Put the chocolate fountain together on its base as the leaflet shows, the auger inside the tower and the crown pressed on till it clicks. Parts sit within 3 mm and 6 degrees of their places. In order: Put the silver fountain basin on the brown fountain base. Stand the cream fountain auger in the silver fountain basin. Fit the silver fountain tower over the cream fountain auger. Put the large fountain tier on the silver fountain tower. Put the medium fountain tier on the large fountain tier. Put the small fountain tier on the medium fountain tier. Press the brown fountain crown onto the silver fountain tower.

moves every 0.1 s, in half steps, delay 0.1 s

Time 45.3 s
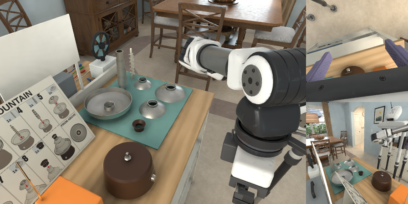C539 R535593295504599488451492413110e529566386

hold
B505498500
B517494500
B531490500
B538488500
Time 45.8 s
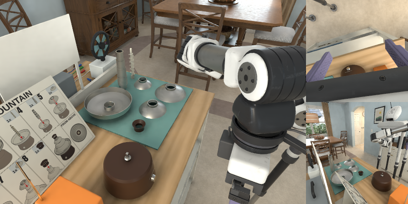C539 R533592297504599488451492413110e528566388

B534489500
B520493500
hold
hold
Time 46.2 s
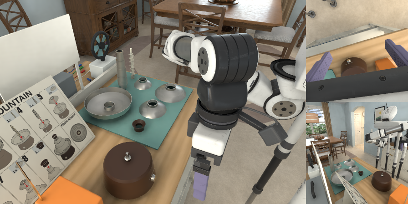C539 R524593308505599488451492413110e518566398

hold
hold
hold
hold
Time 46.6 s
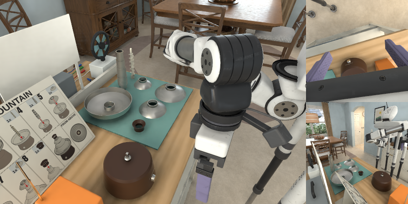C539 R525593307504599488451492413110e519566398

R488506521499514498500
R473514545499528496500
R459520571496544493500
R453524584496554493500
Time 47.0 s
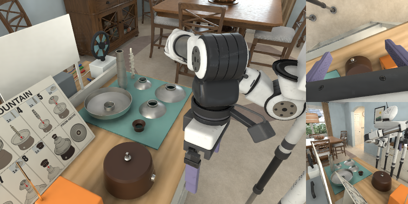C539 R521594312504599487440492420110e520567403

R447528592496560493500
R445528593494560494500
R443528593492560494500
R445528593492560494500
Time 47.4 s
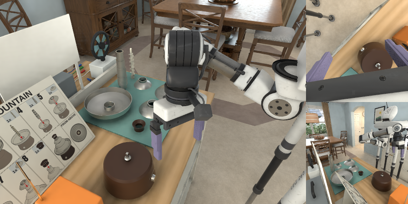C539 R510600331503598481413493452110e527572422

R445528593492560496500
R445528593492560496500
R443528593493560498500
R443528592491560499468
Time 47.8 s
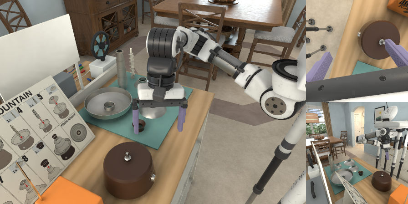C539 R499606350496597475400494493110e538577439

R441530594492560501500
R441530594492560501500
R441530594490560501500
R443530593491560503500
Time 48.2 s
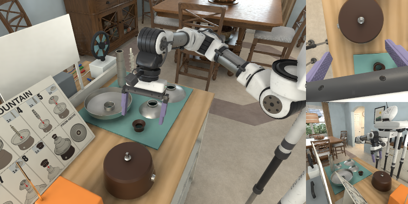C539 R487612369486595473407496535105e550582449

R442532596491560505500
R442530596493560504500
R442532596494560506500
R442532596494560506500e529520517
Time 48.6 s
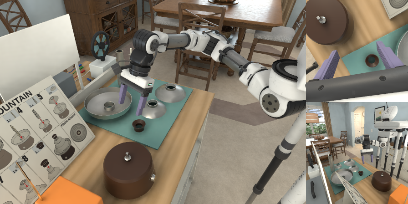C539 R475618388472593476430497571078e559585456

R445534597494560508500
R445534597494560508500
R445534597495560510500
R445536597497560510500
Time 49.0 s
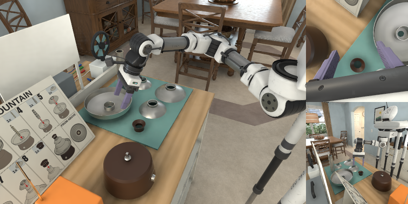C539 R464625408460591487466498594078e564589459

R445538597497560510500
R446540597499560509500
R448544594499560511500
R452548588501558510500
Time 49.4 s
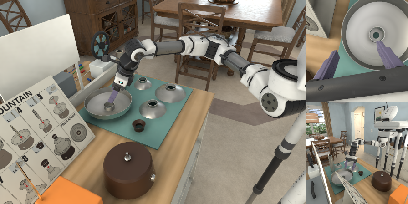C539 R453633428453588504508499600078e564591459

R463548565501548508500
R476542542502536506500
R489524518501520504500
R496508506
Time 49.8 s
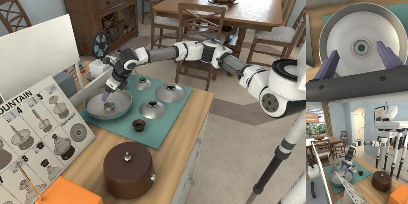C539 R446643441452586519538500593078e560594457

hold
hold
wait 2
R497516503
R494532506
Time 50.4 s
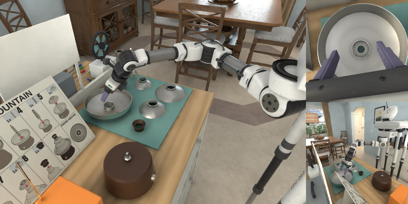C539 R446643441452585520539500592078e560595457

R488546508
R488548508
R492548507
R497550503
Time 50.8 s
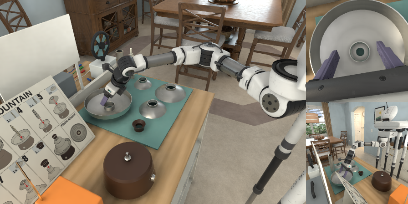C539 R444651442452585520539500592078e558599457

R500546500
R500538500
R500522500
R500508500
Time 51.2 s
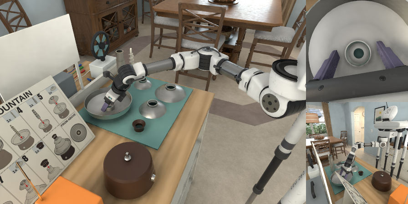C539 R444660443452585520539500592078e558604456

hold
R500500500500500500460
R500500500500500500460
R500500500500500500460
hold
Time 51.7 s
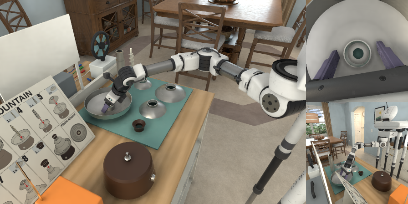C539 R444661443452585520539500592078e558604456

R500498500500500500468
hold
hold
hold
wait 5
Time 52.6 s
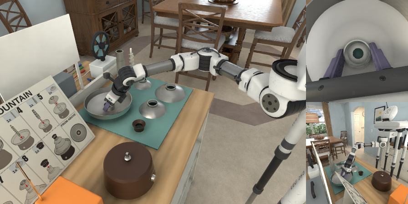C539 R444661443452585520539500592052e558604456

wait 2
R501472497
R504446492
R510422473500494500500
R517416452500490500500
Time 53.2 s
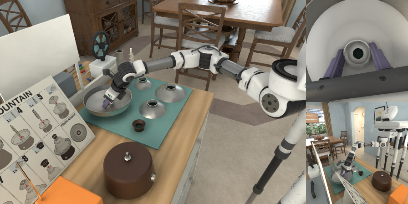C539 R444654442452585520538500592052e558602456

R523420431500486500500
R529430418500484500500
R532442409500482500500
R533448404500482500500
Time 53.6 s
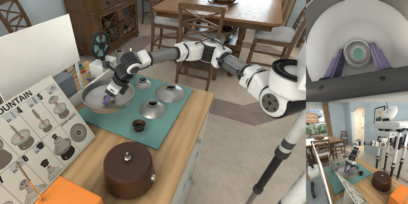C539 R449639427450585515529500596052e560594457

R534456402499482498500
R533460400499480498500
R535464397498480501500
R536468397500480500500
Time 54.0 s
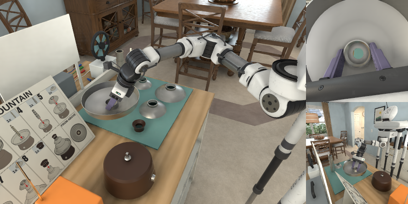C539 R456630407449586508516500599052e558588456

R536472395500480500500
R536476395500480500500
R536478395500480500500
R536480395500480500500e464492476
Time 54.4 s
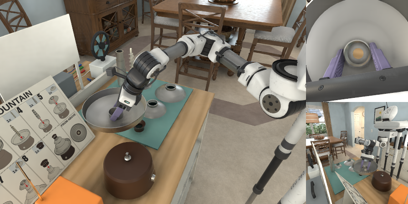C539 R463625386448585501502500600052e554584453

R537486392500480500500
R537494392498478501500
R536504397500478500500
R535514404500480500500
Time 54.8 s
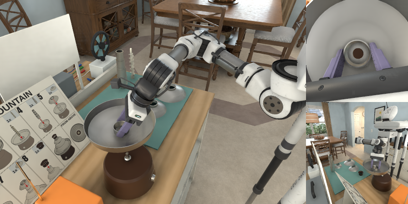C539 R471623364448585493487500599052e546582447

R526524428500486500500
R516530454
R506522481497496499500
hold
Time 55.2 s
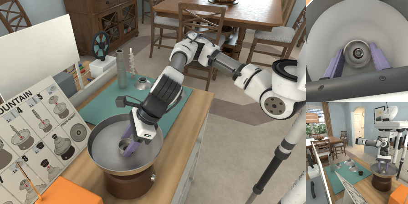C539 R475628351449585489479500598052e539583441

R500498500500500500500
hold
hold
hold
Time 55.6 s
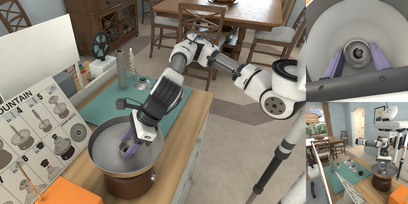C539 R475629351450586489479500598052e539584441

hold
R500500500
R498506501
R498510501
R498510501
R500510500
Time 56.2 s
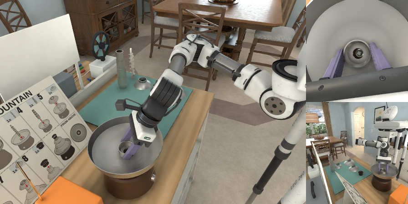C539 R475630351450586489479500598052e539584441

R502510499
R502510499
R500510500
R501510502
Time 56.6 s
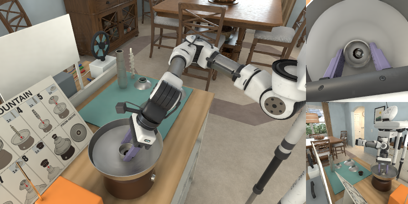C539 R475632351450586489479500598052e538585441

R501510502
R500510500
R500512500
R500510500
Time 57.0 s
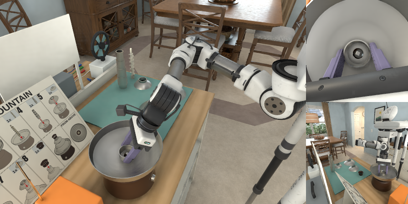C539 R475635351450586489479500598052e538587441

R500508500
R500504500
R500504500
R502504499
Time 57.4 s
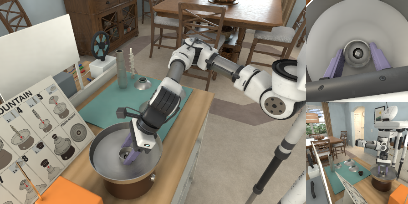C539 R475637351450586489479500598052e538588441

R502506499
R500506500
R500504500
R500502500
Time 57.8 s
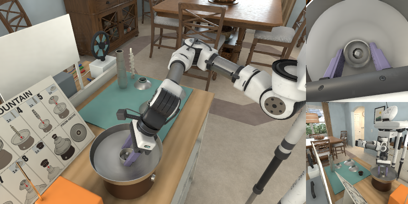C539 R475638351450586489479500598052e538588441

R500504500
R500504500
R500504500
R500506500
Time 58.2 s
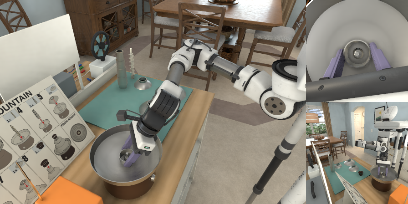C539 R475639351450586489479500598052e538589441

R500498500
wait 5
R502500499500500500527
hold
hold
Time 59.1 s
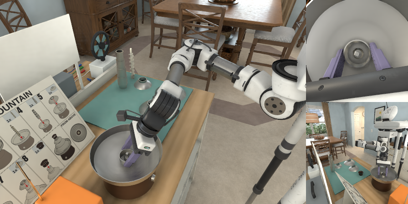C539 R475639351449586489479500598052e538589441

hold
R500500500
hold
hold
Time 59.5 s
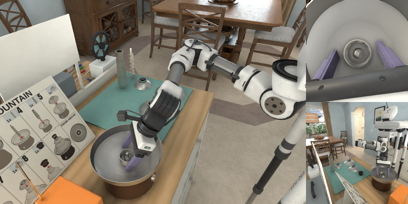C539 R475639351449586489479500598079e538589441

hold
hold
hold
R500502500
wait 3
R500474500
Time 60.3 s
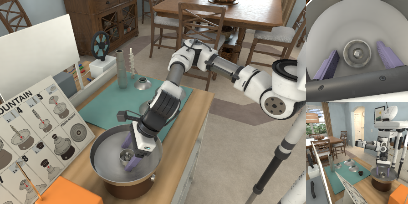C539 R475640351450586489479500598079e538589441

R499448504
R499430522500504500500
R498428545500510500500
R496432575500516500500
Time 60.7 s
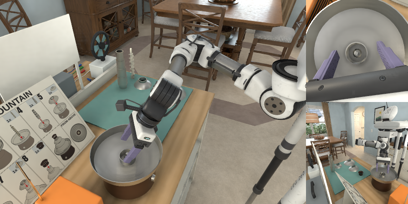C539 R475629354449586490480500598079e539585442

R495442595500518500500
R493450610500522500500
R492456613501524502500
R493462615501524502500
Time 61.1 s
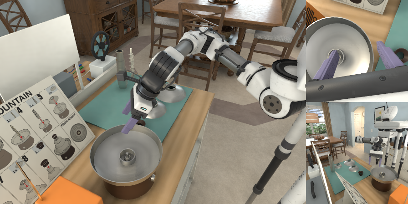C539 R474617373448585496494500600079e550580449

R495466614500524500500
R495468616500524500500
R493470616500524500500
R494472618500524500500
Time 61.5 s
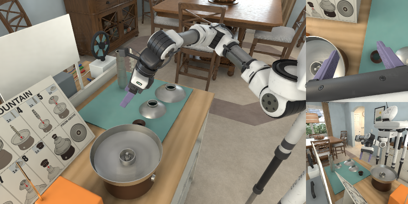C539 R472611397448585505511501599079e563579456

R494474618500524500466
R494476618501524502500
R494478618503524501500
R496480618502524499500
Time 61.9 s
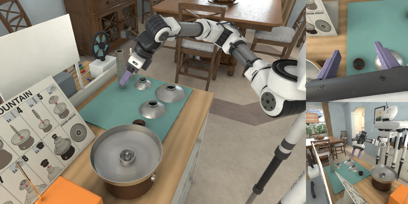C539 R471605421449585514527501596063e573578460

R496480618500524500500
R495482620501526502500e519504506
R495486620501526502500
R495488620500526500500
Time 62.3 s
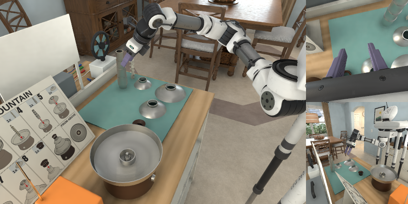C539 R470601445452585523544501590045e579577461

R495488620500524500500
R496490618503524501500
R496494618503524501500
R494498618501526502500
